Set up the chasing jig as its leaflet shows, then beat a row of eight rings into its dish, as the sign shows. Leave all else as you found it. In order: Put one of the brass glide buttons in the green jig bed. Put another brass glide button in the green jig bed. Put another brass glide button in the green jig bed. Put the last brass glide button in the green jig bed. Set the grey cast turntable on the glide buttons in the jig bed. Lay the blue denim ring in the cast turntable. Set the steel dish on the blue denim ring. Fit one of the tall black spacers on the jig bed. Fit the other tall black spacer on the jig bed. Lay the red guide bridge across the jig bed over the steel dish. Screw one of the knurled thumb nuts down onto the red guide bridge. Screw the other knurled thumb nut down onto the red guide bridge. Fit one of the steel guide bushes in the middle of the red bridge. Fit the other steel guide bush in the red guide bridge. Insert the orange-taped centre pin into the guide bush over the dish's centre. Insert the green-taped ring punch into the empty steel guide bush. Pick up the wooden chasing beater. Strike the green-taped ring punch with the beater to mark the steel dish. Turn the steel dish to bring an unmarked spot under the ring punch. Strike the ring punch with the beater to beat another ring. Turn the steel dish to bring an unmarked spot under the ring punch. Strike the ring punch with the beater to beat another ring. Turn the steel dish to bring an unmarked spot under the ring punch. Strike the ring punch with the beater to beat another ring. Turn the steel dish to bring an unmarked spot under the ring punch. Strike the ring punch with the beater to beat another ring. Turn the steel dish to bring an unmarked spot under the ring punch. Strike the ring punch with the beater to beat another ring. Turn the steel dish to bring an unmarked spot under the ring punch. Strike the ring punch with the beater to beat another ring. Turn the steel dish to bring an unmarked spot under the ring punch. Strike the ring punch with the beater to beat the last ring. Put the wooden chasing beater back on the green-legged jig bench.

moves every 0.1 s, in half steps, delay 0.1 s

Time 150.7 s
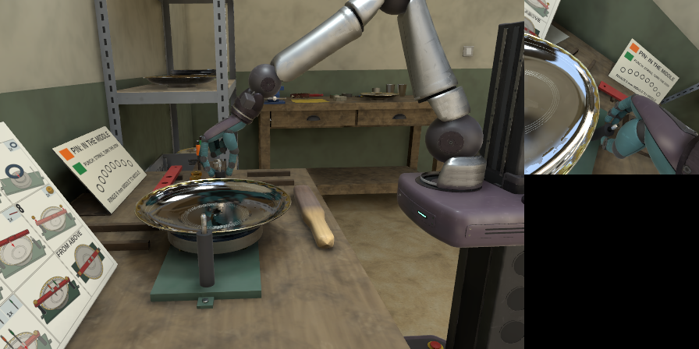C516 R474559467501600497400501510032t515522625i524568626m506569626r490543557l478541551e576461475

R468440529500498500500t500499500r500500504
R433464558500496500500r500500502l500500502e462528549
R401504585500494500500m501500500r500500502l500500502e424556575
R384534600502490502500e403578586
R379556607502488502500r500500502
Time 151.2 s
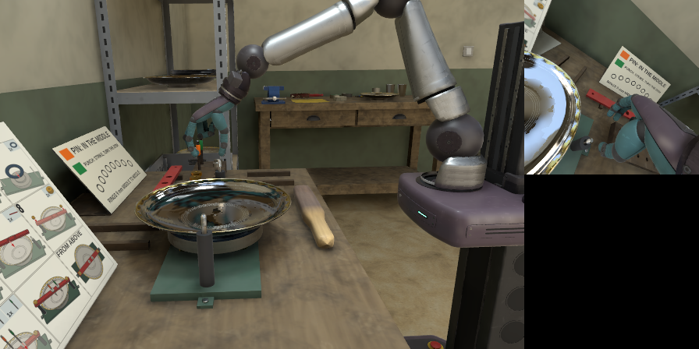C516 R464550475501600497400501508050t515514625i524579626m506579625r490541563l478540557e573464482

R379568607502488502500r500500502l500500501
R382578602502488502500l500500501
R389582594504490504500r500499501
R414578573504490504500
R442566551
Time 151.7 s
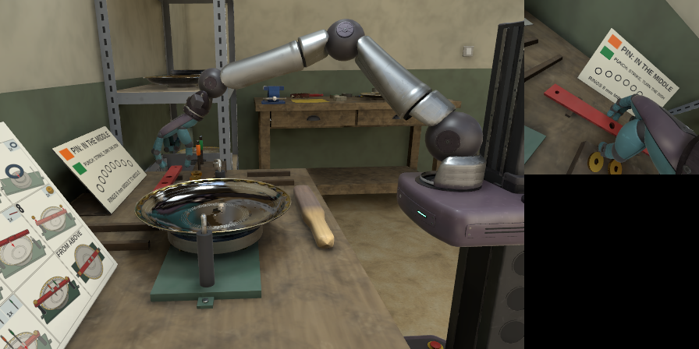C516 R438564497501600499400501499050t515514625i524579626m507579625r490541566l478539559e550488498

R470540527502496502500
R489518509
hold
hold
R502498500
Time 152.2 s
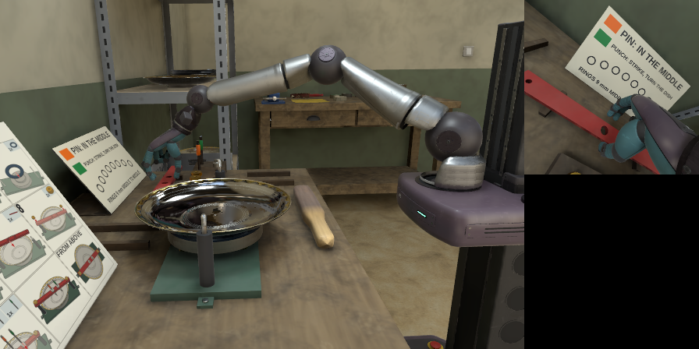C516 R430573504500600500400500496050t515514625i524579626m507579625r490540566l478539559e543500501

hold
R502506500t500505500i500495500m500495500
R502522498
R502532498t500505500i500494500m500495500
R502534498t500505500i500494500m500495500
R502524500t500505500i500494500m500495500
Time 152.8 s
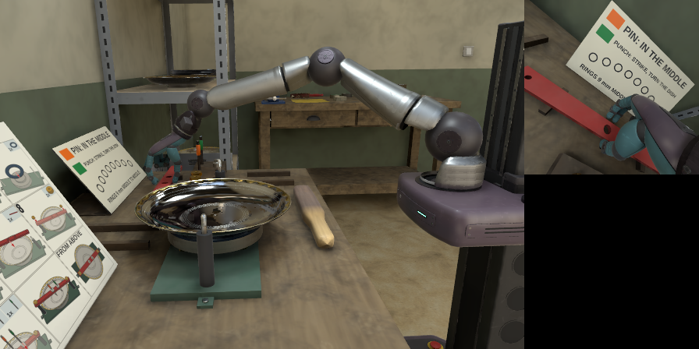C516 R430577504500600500400500496039t515519625i524573626m507574625r490540566l478539559e543501501

R502514498t500505500i500494500m500495500
Rt500505500i500499500m499500500
Rt501512497i499494498m499495498r500500499l501500499
Rt502524493i498488497m499490496r500500497l501500497
R502500500t503533488i498482495m500484494
Rt503531489r500500497l501500497
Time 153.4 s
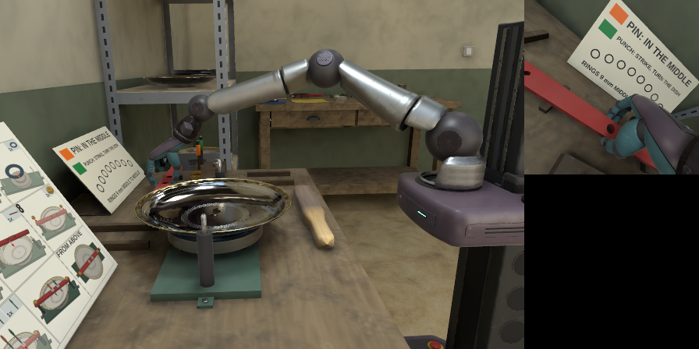C516 R430580504500600500400500496031t515524624i524570625m506570625r490540565l479539558e542502501

Rt503532489i498482495m500484495r500500497
R502496500l500500498
R502490500t503532488r500500497l500500498
R502480500
R502468500m499485494r500501497l500501498
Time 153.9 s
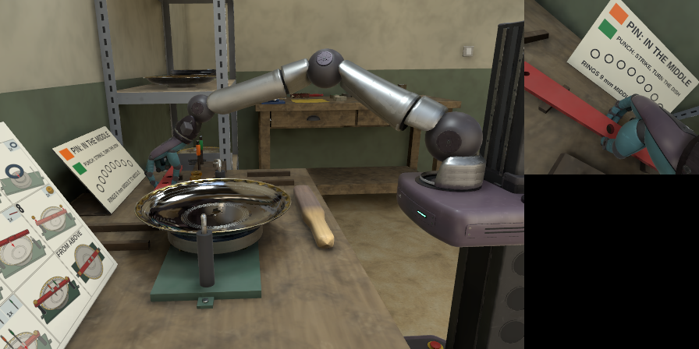C516 R430579504500600500400500496030t515524624i524569626m507570625r490540560l479539554e542502501

R502450498
R505432494
R512410475t504532488r500501499l500501499
R524394450
R537392421e541422468
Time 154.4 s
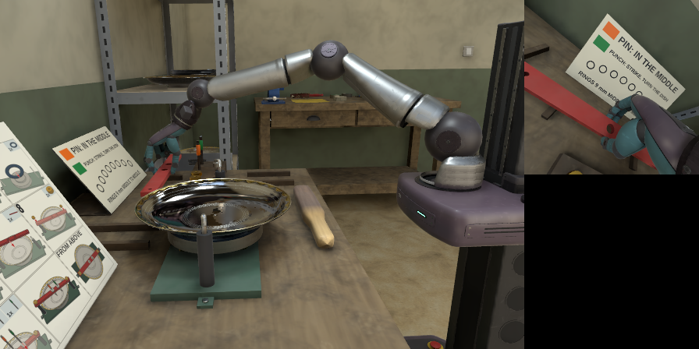C516 R431567502500600500400500496030t515525624i524569626m507570625r490541557l478541552e544497499

R552404397r499501499l500501499e549414460
R560424381
R565442370
R567456364
R569468362
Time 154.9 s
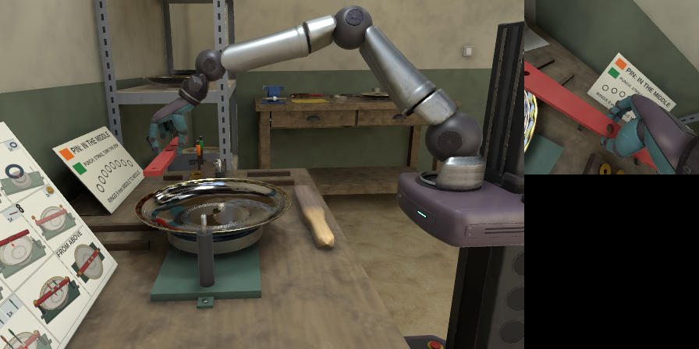C516 R442550479500600500400500496030t515525624i524569626m507570625r490542556l478542551e555479490

R569476362
R569484362
R569488362
R569494362
R567498366
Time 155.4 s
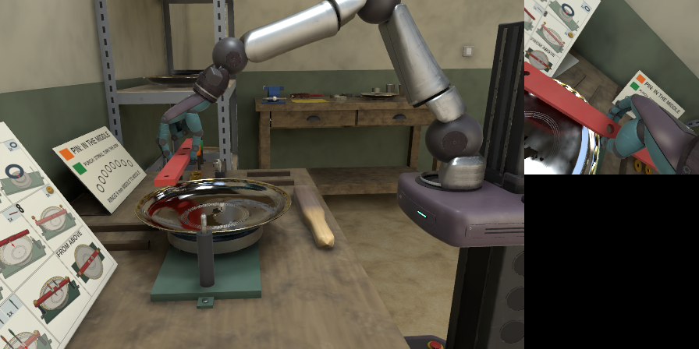C516 R457546449500600500400500496030t515525624i524569626m507570625r490542556l478542551e565466474

R564502374e526480446
R555502395
R541502420
R526500452
R512498477
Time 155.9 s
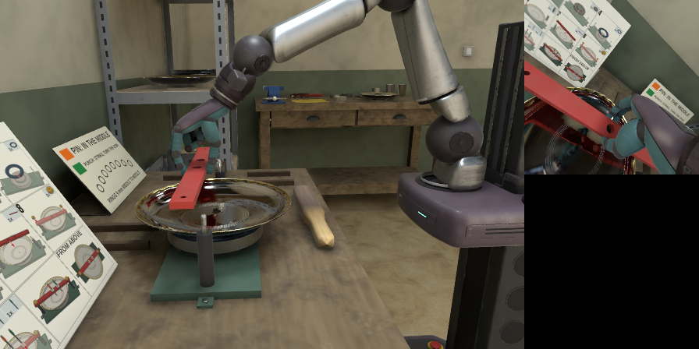C516 R468548425500600500400500496030t515525624i524569626m507570625r490542556l478542551e570461462

hold
R504496500
hold
hold
R520498504500500504500
R537498505501500506500
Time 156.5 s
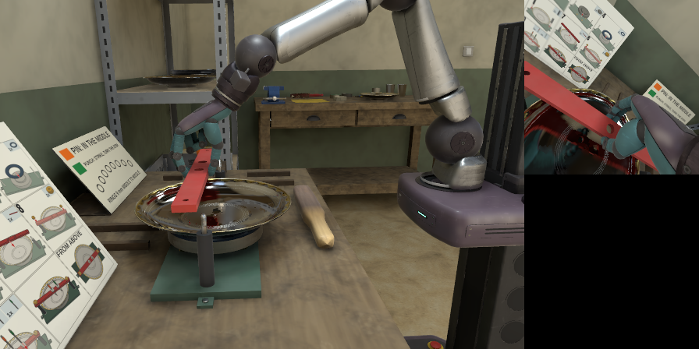C516 R469548423500600500400500496030t515525624i524569626m507570625r490542556l478542551e571461461

R543500504501500506500
R534498503
R520500504
hold
hold
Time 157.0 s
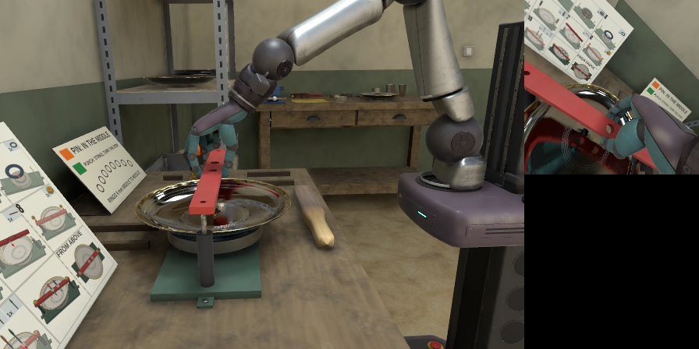C516 R476548423497600501400497496030t515525624i524569626m507570625r490542556l478542551e577458460

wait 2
R502498502
R502502502500502500500
R502508502
R502510500
R502512500
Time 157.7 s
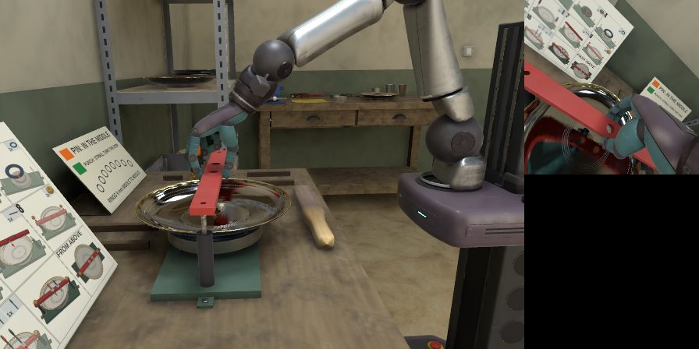C516 R476549424497600501400497497030t515525624i524569626m507570625r490542556l478542551e577458459

R502510502
R502506502
hold
hold
hold
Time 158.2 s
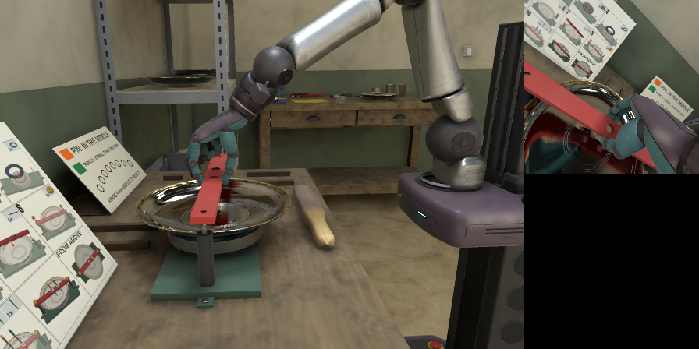C516 R476552423497600501400497497030t515525624i524569626m507570625r490542556l478542551e576458459

R500506502
R500514502
R500518502
R502514502
R502508502
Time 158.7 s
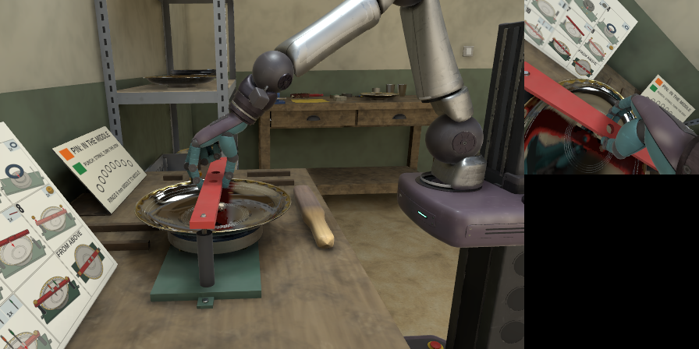C516 R476554423497600501400497497030t515525624i524569626m507570625r490542556l478542551e575459458

R500504504
R502504502
R504506500
R506506501
R504506504
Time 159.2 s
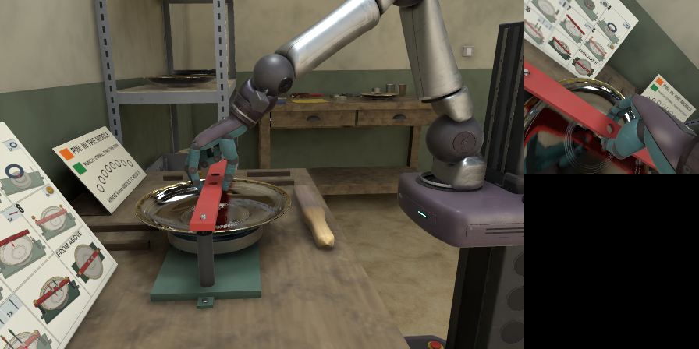C516 R476555423497600501400497497030t515525624i524569626m507570625r490542556l478542551e574459458

R502508502
R498504500
R500502500
R502506502
hold
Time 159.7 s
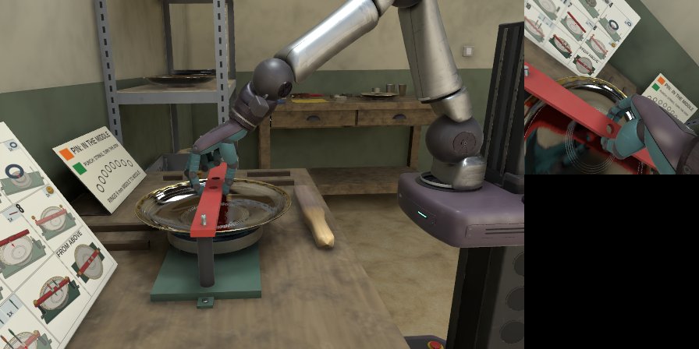C516 R476557423497600501400497497030t515525624i524569626m507570625r490542556l478542551e573460458

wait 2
R502500502t503524492i498486496m499488495r500501499
R502498502t501508498i499495499m500496499r500501500
Rt500499500i500501500m500501500r500499500
Rt500497500i500503500m500503500r500499500
R502492502t500496500i500505500m500505500
